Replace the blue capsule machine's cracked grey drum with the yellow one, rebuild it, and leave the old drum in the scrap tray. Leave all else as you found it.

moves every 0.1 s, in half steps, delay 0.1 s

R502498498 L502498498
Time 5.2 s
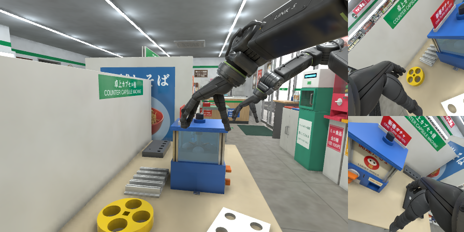C508 R582537464500600500408500540081t513490603i518589604m503590605r489590602l476588586e671460467 L520524361500600500592500460081t513510603i518411604m503410605r489410602l476412586e561478278

R502492498 L502492498
R502478498e498482500 L502478498e500482502
R502460498e498464500 L502460498e500464502
R500444498e496448499 L502444498e500450502
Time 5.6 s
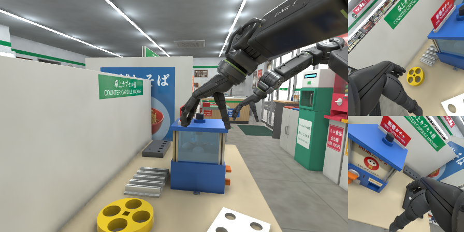C508 R583535464500600500408500540081t513490603i518589604m503590605r489590602l476588586e671459467 L520522361500600500592500460081t513510603i518411604m503410605r489410602l476412586e561477278

R502440498e498444500 L502440498e500446502
R502444498e496446499 L500446498e500446502
R502460498e493454503 L500460498e498454502
hold
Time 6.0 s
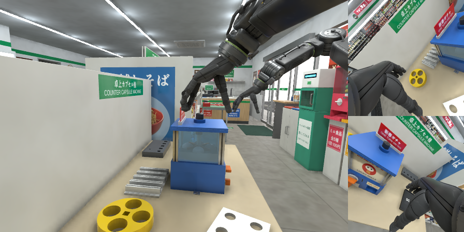C508 R583526464500600500408500540081t513490603i518589604m503590605r489590602l476588586e672450466 L520512361500600500592500460081t513510603i518411604m503410605r489410602l476412586e561468278

hold
hold
hold
R502496498
hold
